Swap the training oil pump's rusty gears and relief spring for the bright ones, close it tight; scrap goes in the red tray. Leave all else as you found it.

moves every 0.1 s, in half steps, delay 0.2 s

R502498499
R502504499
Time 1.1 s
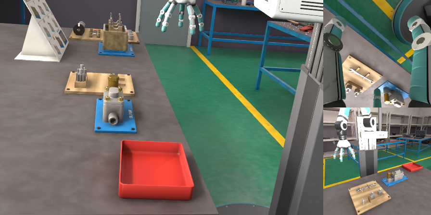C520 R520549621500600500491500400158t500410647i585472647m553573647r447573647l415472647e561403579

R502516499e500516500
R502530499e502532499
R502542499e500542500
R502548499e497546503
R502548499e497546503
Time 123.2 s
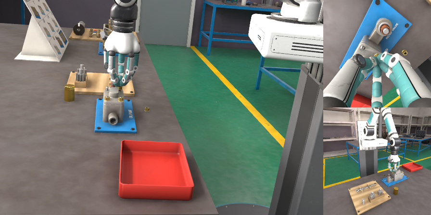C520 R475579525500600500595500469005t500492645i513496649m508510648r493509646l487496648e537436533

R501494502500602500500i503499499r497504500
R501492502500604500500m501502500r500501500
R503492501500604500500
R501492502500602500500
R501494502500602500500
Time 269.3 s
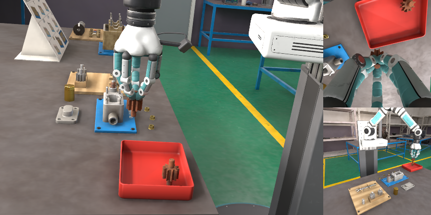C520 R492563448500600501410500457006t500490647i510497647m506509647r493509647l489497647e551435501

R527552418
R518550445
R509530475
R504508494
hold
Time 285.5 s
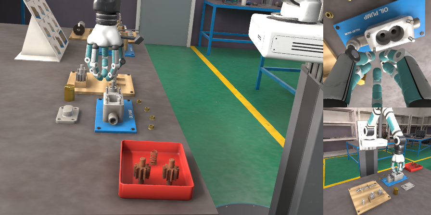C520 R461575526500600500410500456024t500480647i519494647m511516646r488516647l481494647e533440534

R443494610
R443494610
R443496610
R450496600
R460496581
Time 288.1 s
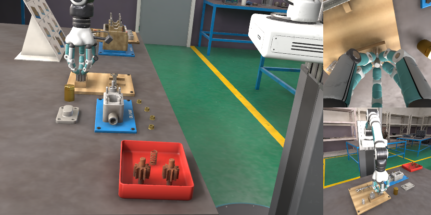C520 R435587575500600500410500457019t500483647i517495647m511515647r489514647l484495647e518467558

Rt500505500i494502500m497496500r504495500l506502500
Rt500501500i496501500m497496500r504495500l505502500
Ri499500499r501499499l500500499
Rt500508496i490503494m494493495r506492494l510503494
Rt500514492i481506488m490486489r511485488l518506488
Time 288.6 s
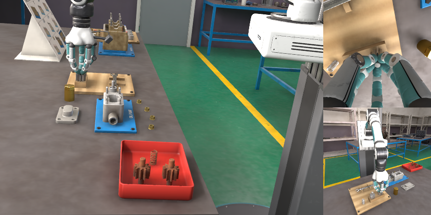C520 R435587575500600500410500457009t500487648i513496648m508511648r493510649l489496648e518467558

R503496501t500518489i476508483m487482484r515480483l524508483
R503486501r514481483
R503474501i477506484l522507484
R503468501
R501464502r513481484
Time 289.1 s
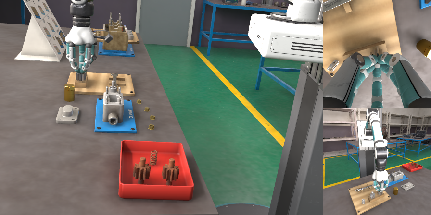C520 R435586575500600500410500457006t500489647i511497647m507509646r494508647l490497647e518466558

R501454502
R503450501
R502464499
hold
hold
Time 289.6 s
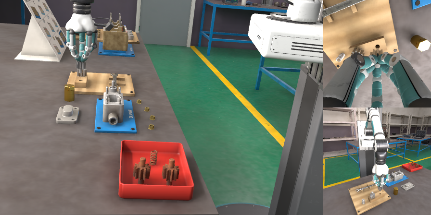C520 R435575575500600500410500457006t500489647i511497647m507509646r494508646l490497647e521460557

R503498501
R504492500
R507466495498506501500
R511442485498512501500
R527438454500518500500
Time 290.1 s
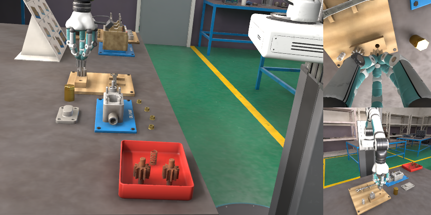C520 R436574575500600500410500457006t500489647i511497647m507509646r494508646l490497647e521459557

R546452423500524500500
R557472403500526500500
R560488398500526500500
R561496397499524498500
R561498397499524498500
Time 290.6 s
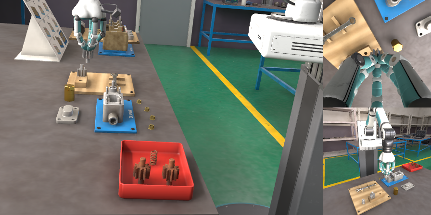C520 R446562557499600500403499476006t500489647i511497647m507509646r494508646l490497647e530444549

R563498396499526498500
R563498396498526501500
R561498397498526501500
R560502400499524498500
R550520417499524498500
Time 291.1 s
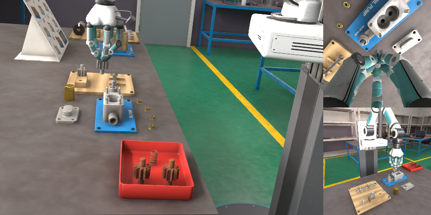C520 R462562528499600500400499500006t500489647i511497647m507509646r494508646l490497647e539434536

R538538439498522501500
R521548467498512501500
R509548490i476505484m489482486r514482485
R501540502
R502532504
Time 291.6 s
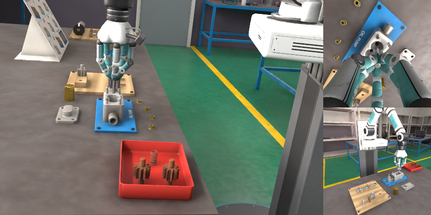C520 R472571510500600500401500517006t500489647i511497647m507509646r494508646l490497647e541433527

R503516503
R503504501500502500500
R501496502
hold
hold
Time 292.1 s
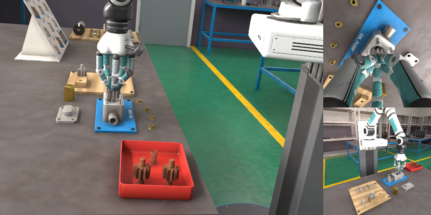C520 R472577510500600500402500517006t500489647i511497647m507509646r494508647l490497646e537437526

hold
R503516501
R503534501
R503540501r513482485l522506485
R501530502
R501516502
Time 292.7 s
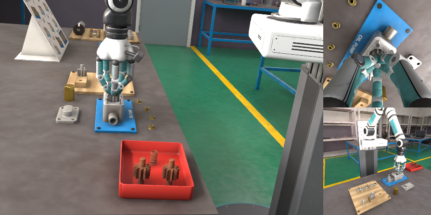C520 R472582510500600500402500518006t500489647i511497647m507509646r494508647l490497646e535439526

hold
hold
R503498501t500512493i482504488m491486490r510486489l517505489
Rt500504498i493501497m497495497r504495497l506502497
Rt500499500i501500500m500501500r500501500l499500500
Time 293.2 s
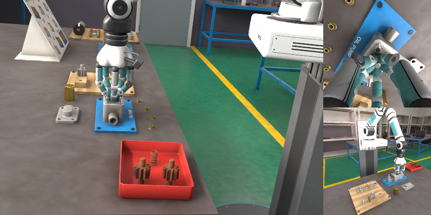C520 R472586510500600500402500518006t500489647i511497647m507509646r494508647l490497647e533442525

hold
Rt500499499m501500499r500501499
Ri501500499m501500499r500500499l500500499
Rt500497499i503499499m502502499r499502499l498499499
Rt500494500i506498499m504506500r496506499l493498499
Rt500494500r495506500l492497499
Rt500497500i503498500m502503501r497504500l495498500
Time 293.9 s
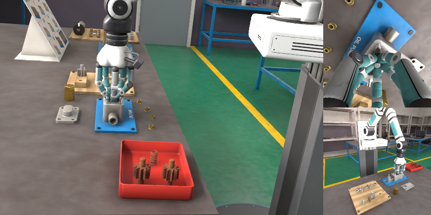C520 R472586510500600500402500518011t500486646i514496647m508511646r492511647l488496647e533442525

R501494502i501499501
R501478502
R503456501
R503434501l501501500
R503426501
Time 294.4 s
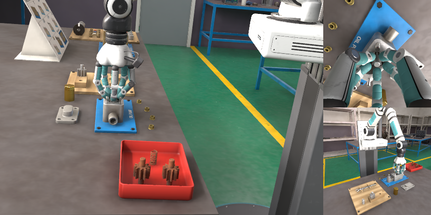C520 R472584510500600500402500518022t500481646i518494647m511515647r489516646l481494646e533441525

R503450503
hold
hold
hold
R487498531t500499501i501500500m500501500l499499501
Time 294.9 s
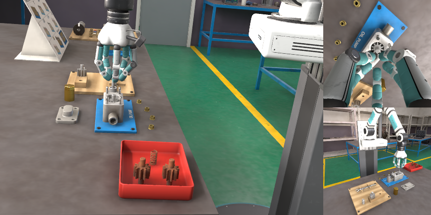C520 R472571510500600500402500518022t500481646i518494647m511515647r489516646l482494646e540434527

R470500564
R456502594t500499500
R449500607
R448500614
R446500617
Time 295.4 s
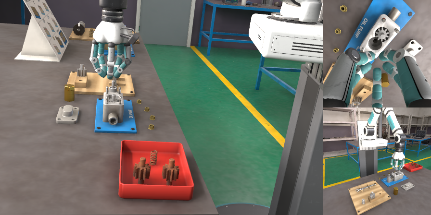C520 R466572522500600500402500518023t500480647i519494647m511516647r489516646l481494647e537436532

R446502617
R444502616
R444500616
R446500617
R446502615
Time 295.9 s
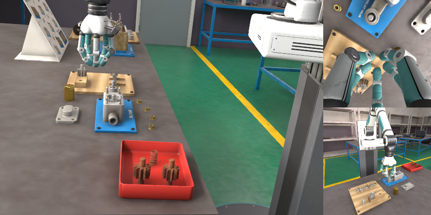C520 R451573554500600500402500518023t500480646i519494647m511516647r489516646l481494647e529445547

R448502610
R455500596
R466500575
R482498540
R496498512
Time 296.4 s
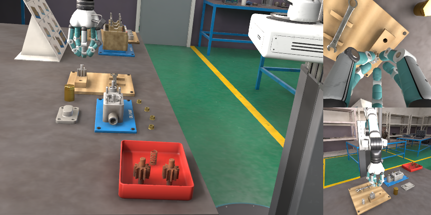C520 R437573582500600500402500518023t500480646i519494647m511516647r489516646l481494647e522460562

hold
hold
hold
hold
R502498499
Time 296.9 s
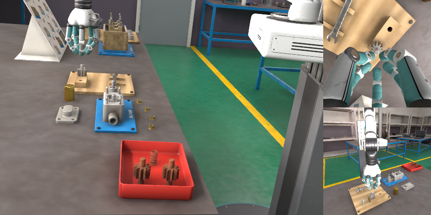C520 R434573589500600500402500518023t500480646i519494647m511516647r489516646l481494647e521464564

R501498497
hold
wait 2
R502522504500470500500
R502544504500446500500
R502550504500458500500
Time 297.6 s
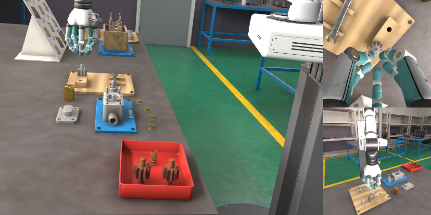C520 R433573589500600500402500518023t500480646i519494647m511516647r489516646l481494647e521464564

R503542501500482500500
R503534501500494500500
R502524499
R502512499
hold
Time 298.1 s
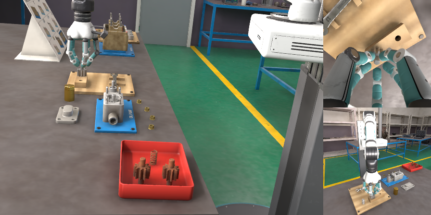C520 R433585590500600500401500489023t500480646i519494647m511516647r489516646l481493647e518471565

R503498501
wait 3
Rt500503500i496501500m498497500r502498501l504502500
Rt500505500i494502500m497496500r502497501l506502500
Rr503496500
Rt500505500i494502499m497495499r504495499l506502499
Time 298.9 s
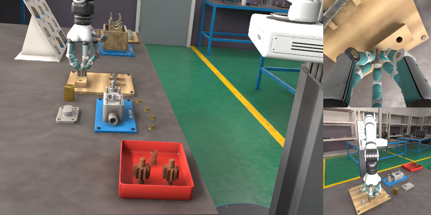C520 R433587590500600500401500489021t500481646i518494647m511515647r489515647l482494647e518472565

Rt500505500i494502499m497495499r504495499l506502499
Rt500505500i494502499m497496500r503496500l506502499
Rt500503500i499500500m497496500r503496500l501500499
Rt500503498i495502497m498497498r503496498l506502497
Rt500509494i486504491m493490491r508489491l514505491
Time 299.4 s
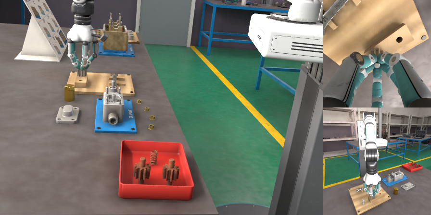C520 R433587590500600500401500489009t500487647i512496648m507510647r493510647l488496648e518472565

Rt500515490i479507485m488484485r512483485l522507485
R502492499t500516490i477507484m487482485r513482484l523508484
R502480499m488483486
R503470501l522507485
R503468501
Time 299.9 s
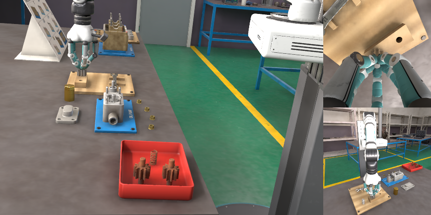C520 R433586589500600500401500489006t500489646i511497646m506509645r494509646l489497646e518472565

R500460500
R500448500
R503454501
R503476501
hold
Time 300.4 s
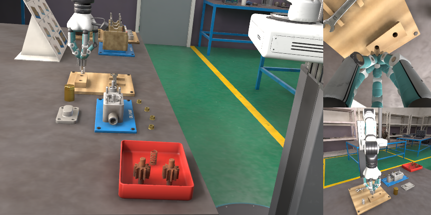C520 R433576589500600500401500489006t500489646i511497646m506509645r494509646l489497646e520466564

hold
R506464493500496500500l522506485
R513434479498492501500
R530432447499490503500
R549454413500488500500
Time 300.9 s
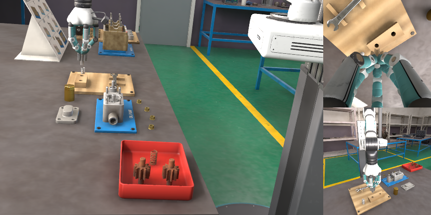C520 R434570588500600500401500487006t500489646i511497646m506509645r494509646l489497646e521463564

R558474394502486499500
R560492389500486500500
R561498386499488498500
R561498386499488498500
R561496386499486498500
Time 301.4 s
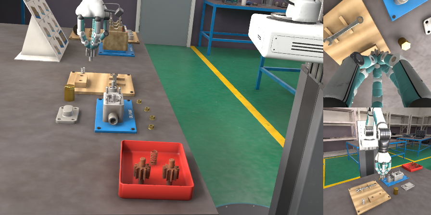C520 R447562563499600500403499475006t500488646i511497646m506509645r494509646l489497646e531443552

R562496388497486499500
R562498388498486501500
R561502391500486500500
R553516403499488498500m488484487r512482485l523505484
R543534422497488499500
